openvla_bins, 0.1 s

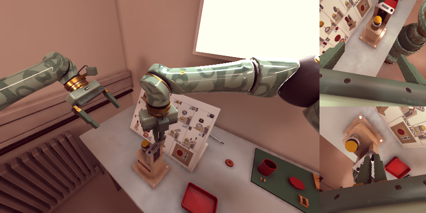R -3 110 420, 0 81 59, 94 -21 29, 8. L -195 28 440, 62 74 28, -32 56 -76, 110. Base. Camera 543, 0 -81 -59

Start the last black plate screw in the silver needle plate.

128 129 129 128 128 128 0 128 128 128 128 128 128 255 128 128 128
